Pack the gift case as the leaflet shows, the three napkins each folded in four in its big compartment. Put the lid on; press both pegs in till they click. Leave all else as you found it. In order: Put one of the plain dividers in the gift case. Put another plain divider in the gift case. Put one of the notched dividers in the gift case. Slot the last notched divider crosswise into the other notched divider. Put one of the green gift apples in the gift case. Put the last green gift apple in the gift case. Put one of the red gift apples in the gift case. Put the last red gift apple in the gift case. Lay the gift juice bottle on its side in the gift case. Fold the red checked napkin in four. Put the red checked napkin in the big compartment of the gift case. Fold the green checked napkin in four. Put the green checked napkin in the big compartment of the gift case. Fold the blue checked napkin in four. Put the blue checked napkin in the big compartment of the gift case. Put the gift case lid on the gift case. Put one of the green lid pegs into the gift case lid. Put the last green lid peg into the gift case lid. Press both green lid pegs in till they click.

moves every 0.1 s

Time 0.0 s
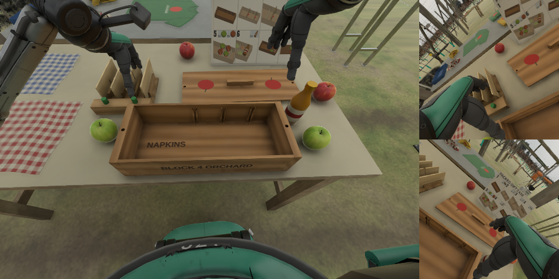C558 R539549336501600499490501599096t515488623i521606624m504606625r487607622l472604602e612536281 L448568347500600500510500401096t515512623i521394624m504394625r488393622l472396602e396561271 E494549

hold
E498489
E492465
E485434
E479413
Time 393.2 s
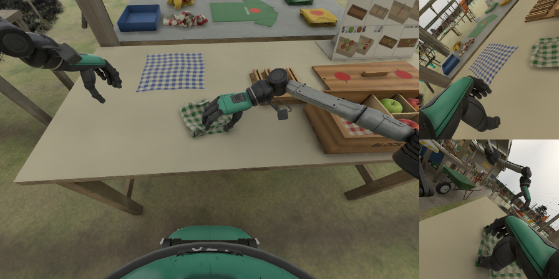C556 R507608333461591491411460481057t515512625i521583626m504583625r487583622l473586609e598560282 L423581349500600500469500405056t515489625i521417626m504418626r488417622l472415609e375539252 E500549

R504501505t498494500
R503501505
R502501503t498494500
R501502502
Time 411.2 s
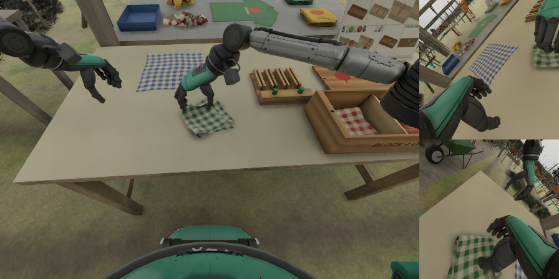C557 R489593341500600500400500498060t515510624i521584625m504584625r487585622l472587610e581539297 L423581349500600500469500405056t515489625i521417626m504418626r488417622l472415609e375538251 E500549

R486505501500480500500
R486507501501480499500
R487508500500481500500
R488509500500483500500
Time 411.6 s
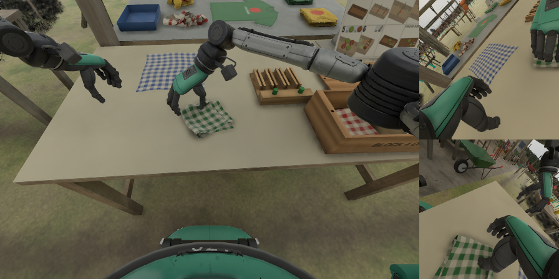C557 R484596342500600500405500470060t515510624i521584625m504584625r487585622l472587610e570542300 L423581348500600500469500405056t515489625i521417626m504418626r488417622l472415609e375538251 E500549

R491507501500486500500
R494505500500490500500
R497503500500495500500
R498501499500498500500
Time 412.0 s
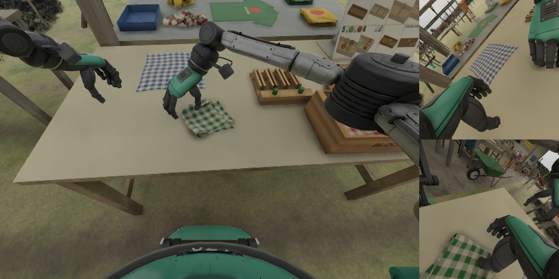C556 R481597342500600499410499457060t515510624i521584625m504584625r487585622l472587610e562542301 L423580350500600500468500405056t515489625i521417626m504418626r488417622l472415609e374537253 E500549

hold
R500499500
hold
Ri500499500
R500501500
R500502500t500501500m500499500r500499500
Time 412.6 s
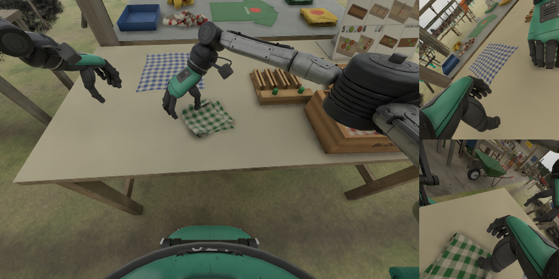C557 R481598342500600499410499456059t515510624i521584625m504584625r487585622l472587610e562544301 L423581348500600500469500405056t515489625i521417626m504418626r488417622l472415609e375538251 E500549

R501506499l500499500
R501508499t500502500i500498500m500498500r500498500
R501511499501501500500t500504500m500499500l500498500
R501513500t500501500l500500499
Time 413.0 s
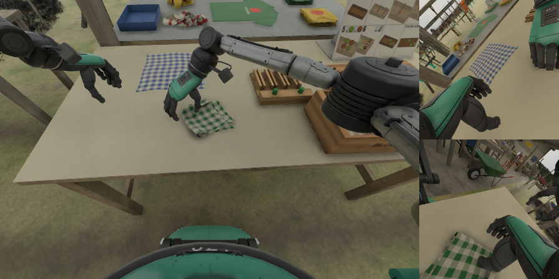C557 R481601342500600500410500456056t515512624i521582625m504582625r487583622l472585610e562545301 L423581348500600500469500405056t515489625i521417626m504418626r488417622l472415609e375538251 E500549

R501514499l500499500
R501513500
R500510500e499501500
R501508500
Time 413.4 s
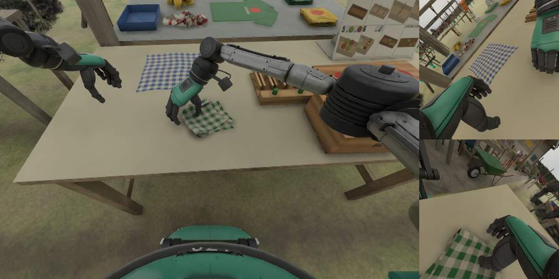C557 R481606342500600500410500457056t515512624i521582625m504582625r487583622l472584610e562547300 L423581348500600500469500405056t515489625i521417626m504418626r488417622l472415609e375538251 E500549

R500506500500501499500
R500506500
R500505499
R501504500
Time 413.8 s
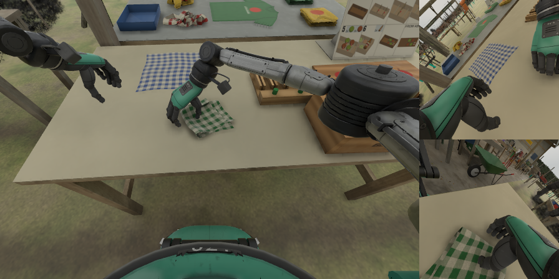C557 R481609342501600500409501458056t515512624i521582625m504582625r487583622l472584610e562548300 L423581348500600500469500405056t515489625i521417626m504418626r488417622l472415609e375538251 E500549

R500502500
R500502500
hold
hold
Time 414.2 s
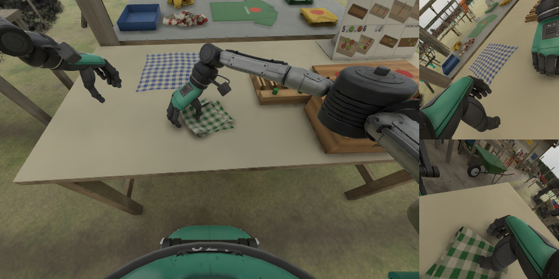C557 R481610342501600500409501458056t515512624i521582625m504582625r487583622l472584610e562548300 L423581348500600500469500405056t515489625i521417626m504418626r488417622l472415609e375538251 E500549

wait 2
R500500500
R500501500
R500502499
R500502499
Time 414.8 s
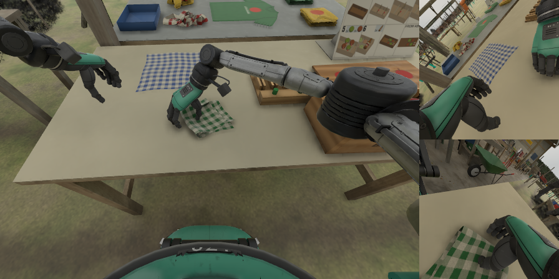C557 R481610342501600500409501458056t515512624i521582625m504582625r487583622l472584610e562548300 L423581348500600500469500405056t515489625i521417626m504418626r488417622l472415609e375538251 E500549

R500502500
R500502500
R500502500
hold
hold
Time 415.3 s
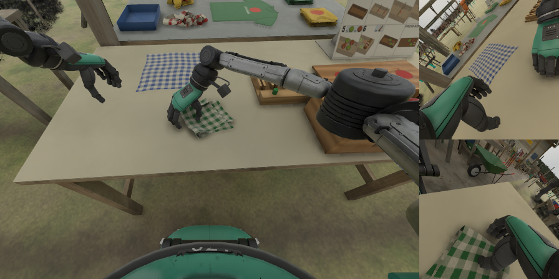C557 R481611342501600500409501458056t515512624i521582625m504582625r487583622l472584610e561549300 L423581348500600500469500405056t515489625i521417626m504418626r488417622l472415609e375538251 E500549

Rt500502500i500498500m500498500r500498500
Rt500505500i500495500m500495500r500495500l500497500
Rr500495500
Rt500505500i500495500m500495500r500495500l500497500
Rt500505500i500495500m500495500r500494500l500497500
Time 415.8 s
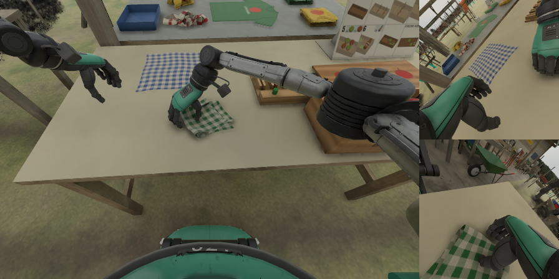C557 R481611342501600500409501458048t515514624i521577625m504577625r487577622l472581610e561549300 L423581348500600500469500405056t515489625i521417626m504418626r488417622l472415609e375538251 E500549

Ri500495500m500495500r500494500l500497500
Rt500504500i500495500m500495500r500494500l500497500
Rt500505500i500495500m500495500r500494500l500497500
Ri500495500m500495500r500494500l500497500
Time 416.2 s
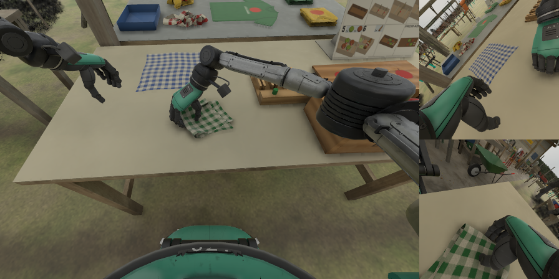C557 R481611342501600500409501458039t515517624i521570625m504571625r487569622l472577610e561549300 L423581348500600500469500405056t515489625i521417626m504418626r488417622l472415609e375538251 E500549

Rt500505500i500495500m500495500r500494500l500497500
Rt500505500i500495500m500495500r500494500l500497500
Rt500506500i500495500m500495500r500494499l500496500
Rt500506500i500495500m500495500r500494499l500496500
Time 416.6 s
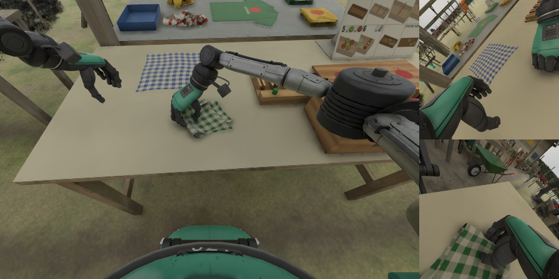C557 R481611342501600500409501458029t515520625i521564626m504564625r487562622l472573610e561549300 L423581348500600500469500405056t515489625i521417626m504418626r488417622l472415609e375538251 E500549

Rt500507500i500494500m500495500r500494500l500496500
Rt501507500i500494500m500495500r500495500l500495500
Rt501507500i500494500m500495500r500495500l500494500
Rt501508500i500494500m500495500r500494500l501494500
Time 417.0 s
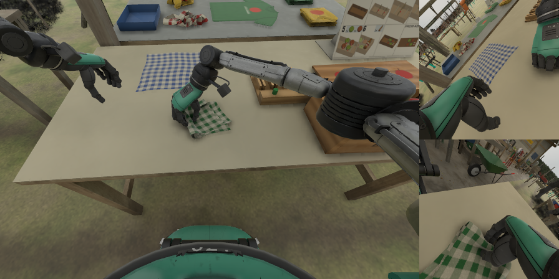C557 R481611342501600500409501458017t515526625i521557626m504558626r487555622l472567610e561549300 L423581348500600500469500405056t515489625i521417626m504418626r488417622l472415609e375538251 E500549

Rt500508500i500494500m500494500r500495500l501494500
Rt500509499i500493499m500494500r500494500l500494500
Rt500507499i500492498m500494500l500494499
R500502499t500504499m500494499l500494499
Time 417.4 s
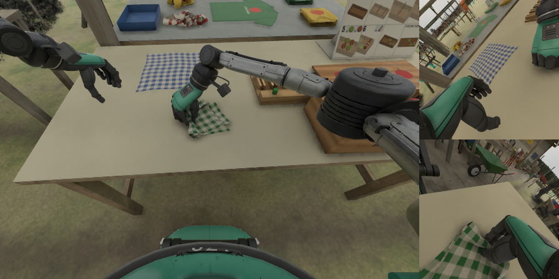C557 R481611342501600500409501458008t514529626i522552626m504552626r487548622l472559609e561549300 L423581348500600500469500405056t515489625i521417626m504418626r488417622l472415609e375538251 E500549

Rt501511497i499494498m501498498l500491500
Rt502518496i498492497m501497498l501492500
R501501500t502523494i498490496m501496498
hold
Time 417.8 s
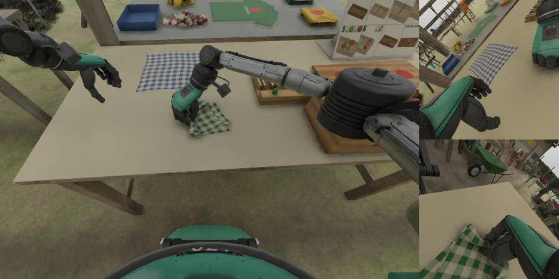C557 R481611342501600500409501458003t513533625i521550626m504550625r487547622l473549609e561549300 L423581348500600500469500405056t515489625i521417626m504418626r488417622l472415609e375538251 E500549

R500502500i499489496
Rm500496498
R500501500
Rt504518494i498490496m500495498
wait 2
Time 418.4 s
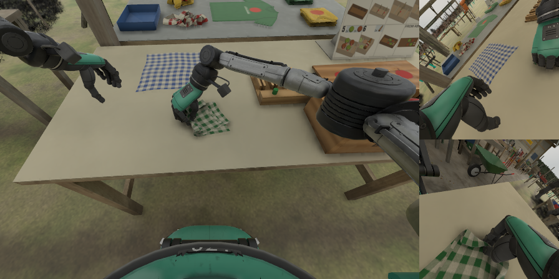C557 R481611342501600500409501458000t512534625i522549625m504550626r487548622l473549609e561549300 L423581348500600500469500405056t515489625i521417626m504418626r488417622l472415609e375538251 E500549

hold
R500500500
R500499500
R500497500500499501500
R501495500
R501492500
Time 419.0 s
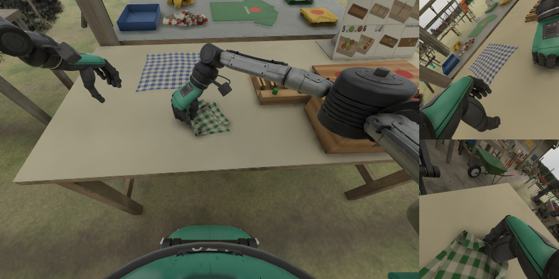C557 R481609342500600500410500457000t512534625i522549625m504550626r487548622l473549609e562548300 L423581348500600500469500405056t515489625i521417626m504418626r488417622l472415609e375538251 E500549

R501489500
R502487501
R504486501
R505485502
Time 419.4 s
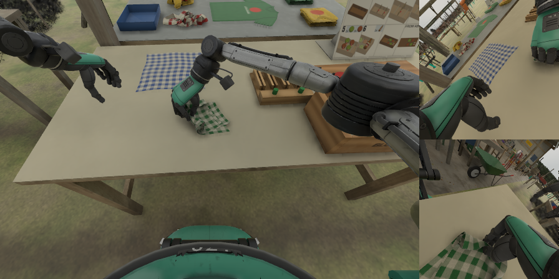C557 R482604342500600500410500457000t512534625i522549625m504550626r487548622l473549609e563547300 L423581348500600500469500405056t515489625i521417626m504418626r488417622l472415609e375538251 E500549

R505484502
R505483502
R505483502
R506483503
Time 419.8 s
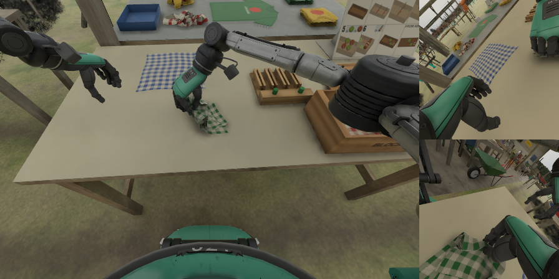C557 R484598343500600500410500457000t512534625i522549625m504550626r487548622l473549609e565544301 L423581348500600500469500405056t515489625i521417626m504418626r488417622l472415609e375538251 E500549

R507482503
R508482504499501500500e506489500
R509481504
R510480505500501500500
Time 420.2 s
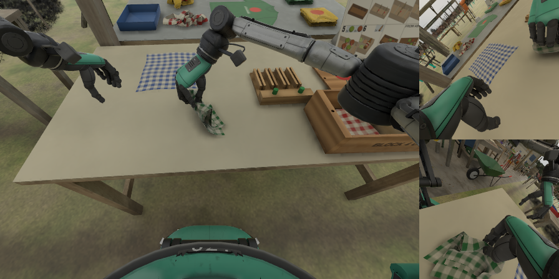C557 R488590345500600500409500458000t512534625i522549625m504550626r487548622l473549609e567540301 L423581348500600500469500405056t515489625i521417626m504418626r488417622l472415609e375538251 E500549

R511480505500501500500
R512480505500502500500
R512479505500502500500
R512479505500502500500
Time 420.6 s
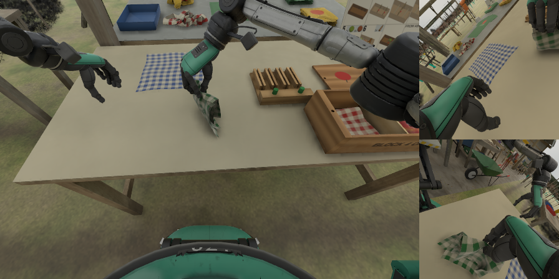C557 R492582347500600500408500460000t512534625i522549625m504550626r487548622l473549609e570537301 L423581348500600500469500405056t515489625i521417626m504418626r488417622l472415609e375538251 E500549

R512480505500502500500
R511481505500503500500
R511482503500505500500e510489498
R511484502500507500500
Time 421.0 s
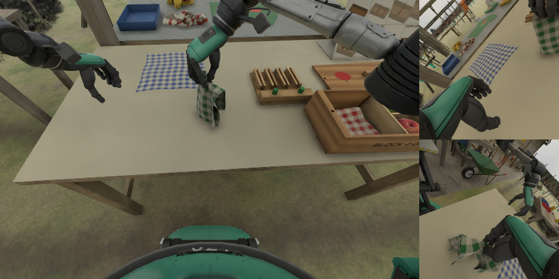C557 R497575349499600500406500465000t512534625i522549625m504550626r487548622l473549609e573534300 L423581348500600500469500405056t515489625i521417626m504418626r488417622l472415609e375538251 E500549

R511485500500508500500
R511487499499509500500
R511487499500511500500
R511489498500512500500
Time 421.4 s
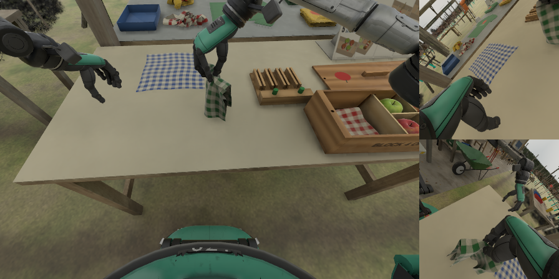C557 R501570349500600500402500478000t512534625i522548625m504550626r487548622l473549609e580531298 L423581349500600500469500405056t515489625i521417626m504418626r488417622l472415609e375538251 E500549

R511491495500513500500
R512494492500514500500
R512496490500515500500
R513498489500516501500e526494486
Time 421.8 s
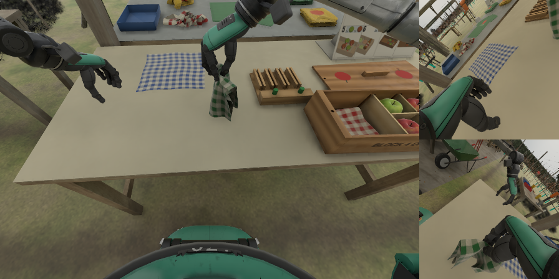C557 R506568345500600500400500498000t512534625i522548625m504550626r487548622l473549609e589530294 L423581348500600500469500405056t515489625i521417626m504418626r488417622l472415609e375538251 E500549

R513498488500517501500
R514498487500517500500
R513499487499517500500
R513499487499517500500
